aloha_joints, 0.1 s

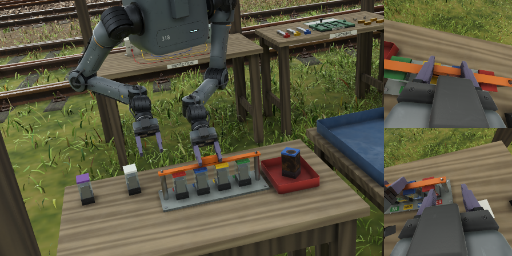R joints -47 23 -21 134 48 -29 6, 298 -304 180, 77 -28 -57, -35 -94 -1, 64. L joints -1 -9 -55 85 38 -30 -6, 453 -148 141, 79 -29 -54, -34 -94 0, 64. Torso joints 770. Base. Camera 1666 -863 902, -80 44 -41, 52 85 -12
[-0.012, -0.152, -0.962, 1.477, 0.671, -0.529, -0.107, 0.68, -0.825, 0.398, -0.375, 2.335, 0.837, -0.505, 0.112, 0.68, 0.770, 0.000, 0.000, 0.000]

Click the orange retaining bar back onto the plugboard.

[-0.010, -0.155, -0.952, 1.428, 0.648, -0.504, -0.079, 0.57, -0.829, 0.399, -0.374, 2.340, 0.839, -0.507, 0.110, 0.68, 0.768, 0.000, 0.000, 0.000]
